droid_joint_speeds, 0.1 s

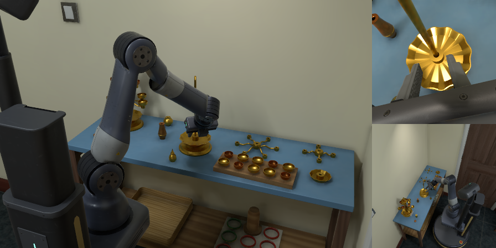R joints 38 27 101 53 52 -108, 483 -146 84, 54 39 -75, 59 -81 0, 42. Torso joints 329. Base. Camera -704 -574 774, 83 33 -46, 36 -93 -1

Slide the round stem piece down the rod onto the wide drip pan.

[-0.20, -0.58, 0.31, -0.39, -0.11, 0.70, 0.48, 0.000, 0.000, 0.000, 0.00]
